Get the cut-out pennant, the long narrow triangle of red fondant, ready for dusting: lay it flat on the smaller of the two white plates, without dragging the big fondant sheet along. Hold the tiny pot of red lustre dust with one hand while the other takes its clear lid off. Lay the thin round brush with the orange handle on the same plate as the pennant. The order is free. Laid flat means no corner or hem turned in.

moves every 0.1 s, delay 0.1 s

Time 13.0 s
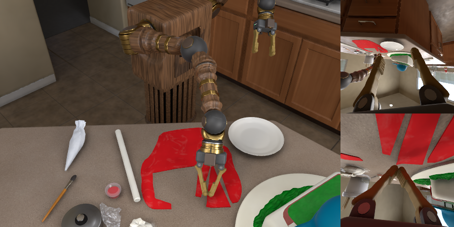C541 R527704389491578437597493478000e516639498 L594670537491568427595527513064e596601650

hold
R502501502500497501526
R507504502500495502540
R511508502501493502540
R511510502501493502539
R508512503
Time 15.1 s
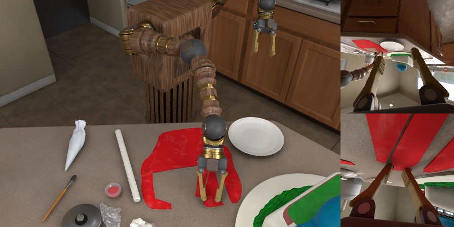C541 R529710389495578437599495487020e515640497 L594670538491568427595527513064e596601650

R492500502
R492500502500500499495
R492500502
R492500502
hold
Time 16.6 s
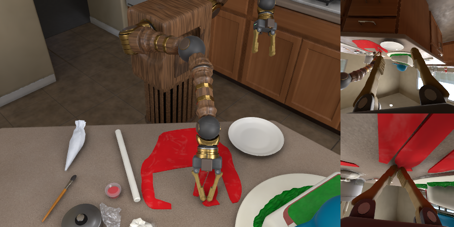C541 R526710389497577437599493487001e514638496 L594670537491568427595527513064e596601650

hold
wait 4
R498498502
R498496502
R498494502
R498491502
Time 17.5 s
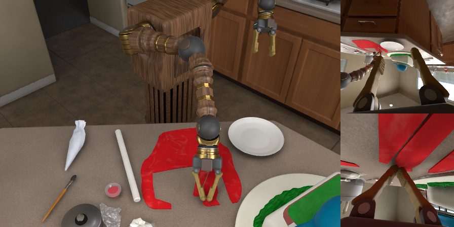C541 R526710389497578437599494487001e514638497 L594670537491568427595527513064e596601650

R497488502
R497486502
R497484502
R498484502
R497487502
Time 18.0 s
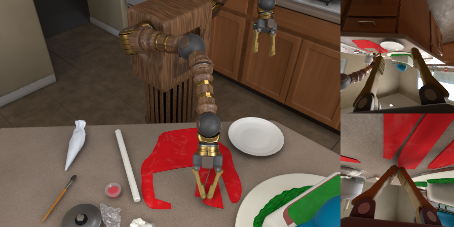C541 R526706389497578437599494487001e513635497 L594670537491568427595527513064e596601650

hold
hold
hold
hold
R498485505
R499472507
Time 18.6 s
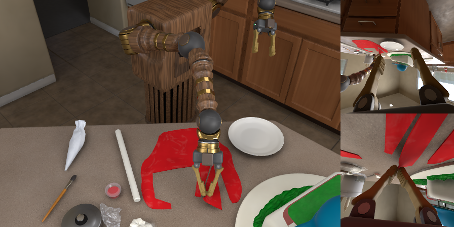C541 R526704389497578437599494487001e513635497 L594670537491568427595527513064e596601650

R500459511
R500454515501500500500e503495506
R500450519501500501500
R501447523502500502500
R502446527502500503500
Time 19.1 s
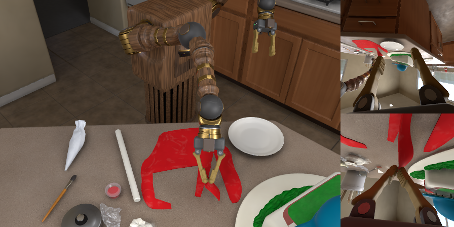C541 R526690393497578437599494487001e514627503 L594670537491568427595527513064e596601650

R504448531503499503500
R510455536503498501500
R516464541504496497500
R524475546504494493500e498480521
R528485549504492490500e490474519
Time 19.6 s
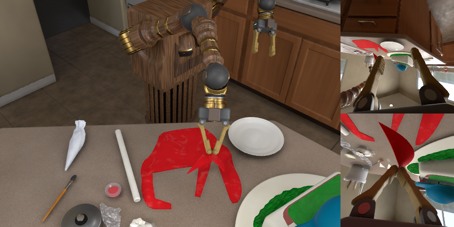C541 R530672404496580440599496489001e516616515 L594670537491568427595527513064e596601650

R532493551504491488500e484472516
R533498552504490487500e481473513
R535500553504490487500e482478510
R535501553504490487500
R535501554504490487500
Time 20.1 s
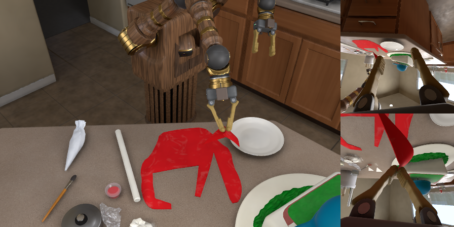C541 R542668423515582444598482499001e508600526 L594670537491568427595527513064e596601650

R535501553504490487500
R534500553504490487500
R534500553504490487500
R534500553504490487500
R534500553504490487500
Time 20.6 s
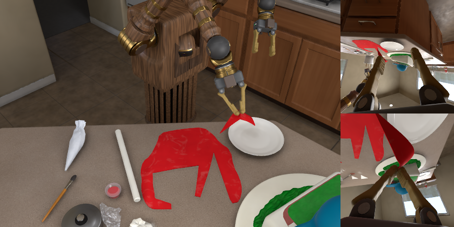C541 R556669444535580452593465511001e500592534 L594670537491568427595527513064e596601650

R533500552503490487500
R533500552503491487500
R532500551504491487500
R531500548504491487500
R524500539503492490500
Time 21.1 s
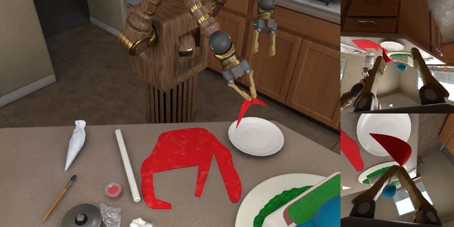C541 R571670466556574462583448521001e489586532 L594670537491568427595528513064e596601650

R517499528502494492500
R509499517
hold
hold
hold
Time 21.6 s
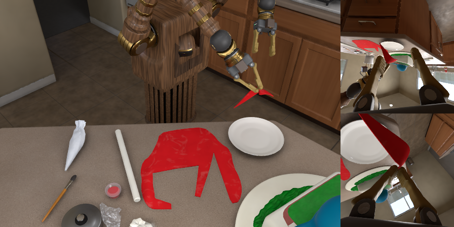C541 R577670475564570467577441525001e485586528 L594670537491568427595527513064e596601650

R498499502
hold
hold
hold
hold
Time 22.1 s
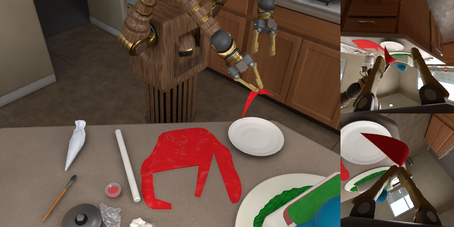C541 R577670475564570467577441525001e485586528 L594670537491568427595527513064e596601650

hold
hold
hold
hold
hold
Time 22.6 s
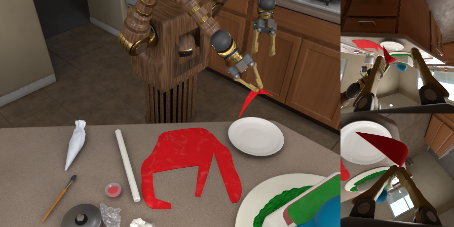C541 R577670475564570468577441525001e485586528 L594670537491568427595527513064e596601650

hold
hold
hold
hold
hold
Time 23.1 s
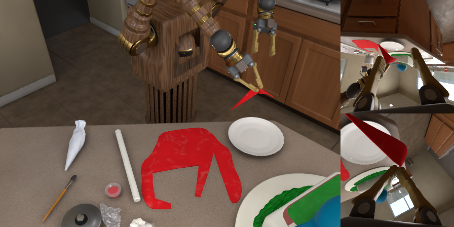C541 R577670475564570468577441525001e485586528 L594670537491568427595527513064e596601650

hold
hold
hold
hold
hold
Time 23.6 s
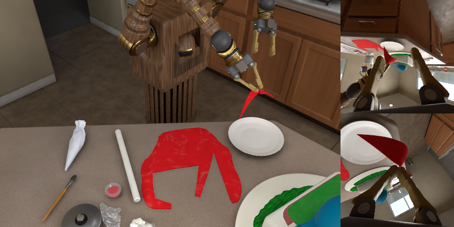C541 R577670475564570468577441525001e485586528 L594670537491568427595527513064e596601650

hold
hold
hold
hold
hold
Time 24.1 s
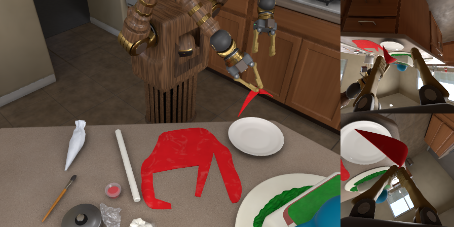C541 R577670475564570468577441525001e485586528 L594670537491568427595527513064e596601650

hold
hold
hold
hold
hold
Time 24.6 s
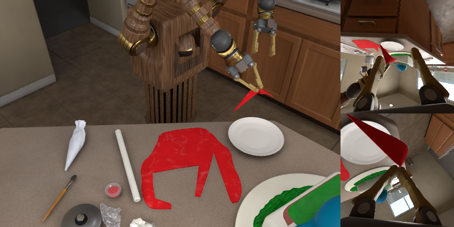C541 R577670475564570468577441525001e485586528 L594670537491568427595527513064e596601650

hold
hold
hold
hold
hold
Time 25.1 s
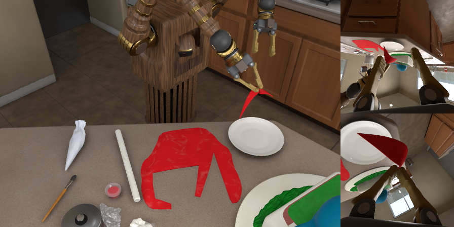C541 R577670475564570468577441525001e485586528 L594670537491568427595527513064e596601650

hold
hold
hold
hold
hold
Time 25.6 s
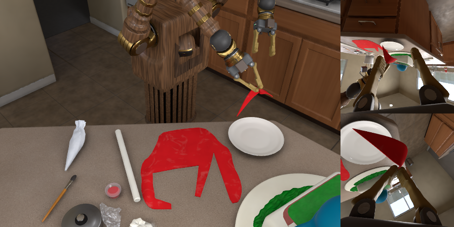C541 R577670475564570468577441525001e485586528 L594670537491568427595527513064e596601650

hold
hold
hold
hold
hold
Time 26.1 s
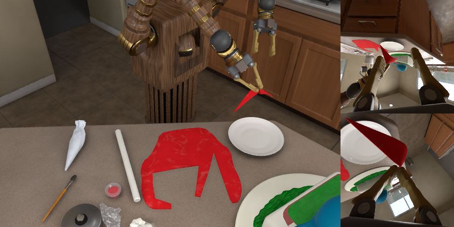C541 R577670475564570468577441525001e485586528 L594670537491568427595527513064e596601650

hold
hold
hold
hold
hold
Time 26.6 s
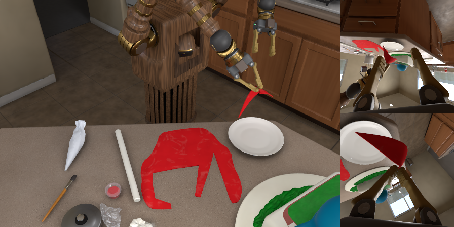C541 R577670475564570468577441525001e485586528 L594670537491568427595527513064e596601650

hold
hold
hold
hold
hold
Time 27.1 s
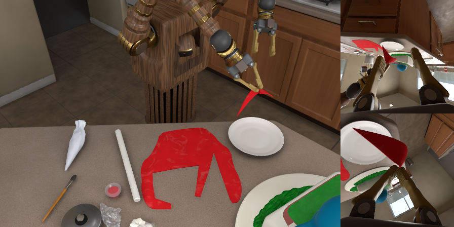C541 R577670475564570468577441525001e485586528 L594670537491568427595527513064e596601650

hold
hold
hold
hold
hold
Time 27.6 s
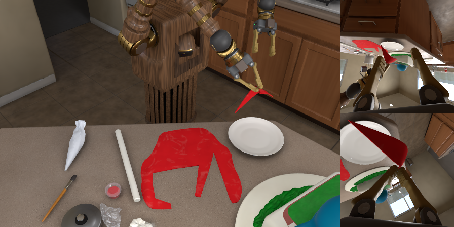C541 R577670475564570468577441525001e485586528 L594670537491568427595527513064e596601650

hold
hold
hold
hold
hold
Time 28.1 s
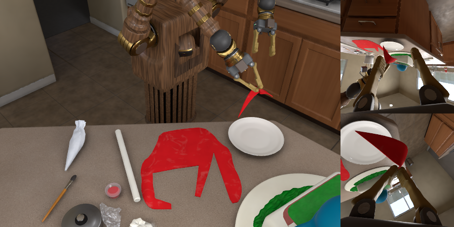C541 R577670475564570468577441525001e485586528 L594670537491568427595527513064e596601650

hold
hold
hold
hold
hold
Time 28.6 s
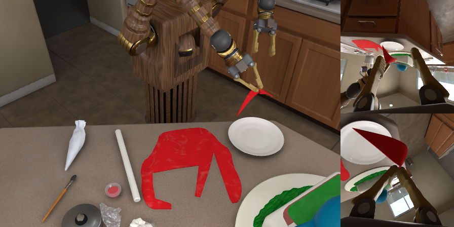C541 R577670475564570468577441525001e485586528 L594670537491568427595527513064e596601650

hold
hold
hold
R500501500
R506508493502500496500
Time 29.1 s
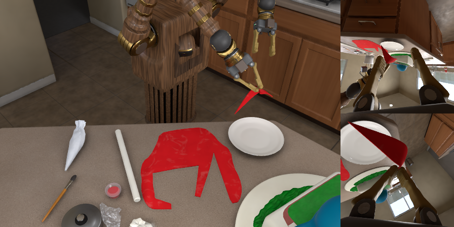C541 R577670475564570468577441525001e485586528 L594670537491568427595527513064e596601650

R514516485504499493500
R518523476506498490500
R519526471506498488500
R516525468506498488500
R512523467506498489500
